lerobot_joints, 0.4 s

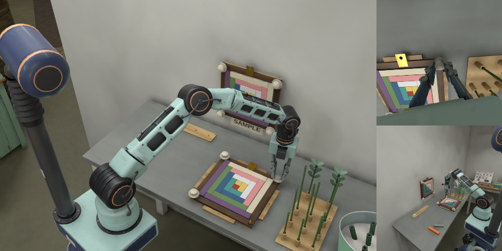R joints 6 58 -32 67 30 63 -60, 611 -240 57, 0 0 -100, 36 -93 0, 25. Torso joints 380. Base. Camera -365 -722 1205, 54 53 -65, 68 -73 -3
{"j1.pos": 5.6, "j2.pos": 57.8, "j3.pos": -31.8, "j4.pos": 67.4, "j5.pos": 30.1, "j6.pos": 62.5, "j7.pos": -60.0, "grip.pos": 18, "t1.pos": 379.8, "forward.pos": 0.0, "left.pos": 0.0, "turn_left.pos": 0.0}

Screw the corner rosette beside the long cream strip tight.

{"j1.pos": 0.9, "j2.pos": 60.4, "j3.pos": -41.7, "j4.pos": 67.7, "j5.pos": 39.4, "j6.pos": 65.4, "j7.pos": -12.9, "grip.pos": 13, "t1.pos": 378.0, "forward.pos": 0.0, "left.pos": 0.0, "turn_left.pos": 0.0}
